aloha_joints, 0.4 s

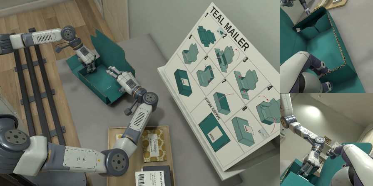R joints 44 30 -50 65 142 -69 -97, 558 -51 138, -3 80 -60, -3 60 80, 96, tips 16 -9 123, 24 106 124, 6 106 125, -10 40 66, -21 39 59. L joints 40 39 -47 83 85 -68 -53, 540 173 28, -5 -3 -100, -23 97 -2, 0, tips 14 -40 123, 24 -51 124, 6 -54 125, -10 -43 55, -22 -42 51. Torso joints 747. Base. Camera 170 -659 1096, 37 41 -83, 74 -67 0
[0.701, 0.681, -0.826, 1.450, 1.478, -1.189, -0.918, 0.00, 0.014, -0.040, 0.123, 0.024, -0.051, 0.124, 0.006, -0.054, 0.125, -0.010, -0.043, 0.055, -0.022, -0.042, 0.051, 0.764, 0.519, -0.874, 1.141, 2.482, -1.207, -1.689, 1.00, 0.016, -0.009, 0.123, 0.024, 0.106, 0.124, 0.006, 0.106, 0.125, -0.010, 0.040, 0.066, -0.021, 0.039, 0.059, 0.747, 0.000, 0.000, 0.000]

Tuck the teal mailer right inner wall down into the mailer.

[0.699, 0.669, -0.834, 1.413, 1.485, -1.201, -0.928, 0.00, 0.018, -0.065, 0.112, 0.021, -0.041, 0.120, 0.006, -0.043, 0.119, -0.010, -0.044, 0.055, -0.021, -0.042, 0.051, 0.762, 0.518, -0.865, 1.105, 2.487, -1.239, -1.705, 0.85, 0.016, 0.008, 0.126, 0.023, 0.092, 0.125, 0.006, 0.096, 0.125, -0.010, 0.040, 0.066, -0.021, 0.039, 0.059, 0.747, 0.000, 0.000, 0.000]
